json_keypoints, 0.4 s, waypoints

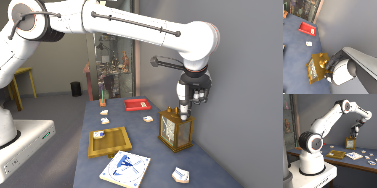R 771 80 158, -1 0 -100, 31 95 0, 13, tips 22 49 177, 34 83 178, 9 85 178, -14 61 79, -31 59 72. Base. Camera 627 -439 398, -4 95 -30, 100 4 -1
{"arm": {"points": [771.9, 80.0, 277.9, 765.9, 64.2, 157.9, 776.3, 95.7, 157.8], "thumb": [21.8, 49.1, 176.9], "index": [33.6, 82.6, 178.2], "middle": [8.7, 84.6, 178.3], "ring": [-14.2, 61.1, 79.5], "little": [-30.9, 59.1, 72.3]}, "base": [0.0, 0.0, 0.000]}

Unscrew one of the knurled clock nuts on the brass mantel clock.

{"arm": {"points": [772.4, 80.5, 278.9, 764.9, 65.1, 158.9, 777.6, 95.9, 158.8], "thumb": [21.7, 48.0, 176.9], "index": [33.8, 83.5, 178.2], "middle": [8.7, 85.6, 178.4], "ring": [-14.7, 61.0, 79.4], "little": [-30.3, 59.0, 72.4]}}
